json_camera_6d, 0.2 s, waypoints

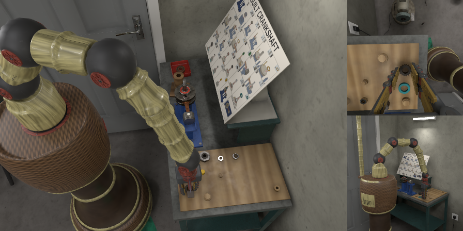R 64 299 1071, 7 57 82, -99 13 -1, 35. Base. Camera 1096, -7 -57 -82
{"arm": {"position": [0.064, 0.299, 1.071], "rotation": [0.114, 0.812, -0.573, -0.991, 0.132, -0.011], "gripper": 0.035}, "base": [0.000, 0.000, 0.000]}

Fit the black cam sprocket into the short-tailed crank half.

{"arm": {"position": [0.060, 0.268, 1.039], "rotation": [0.114, 0.812, -0.572, -0.991, 0.131, -0.012], "gripper": 0.030}, "base": [0.000, 0.000, 0.000]}
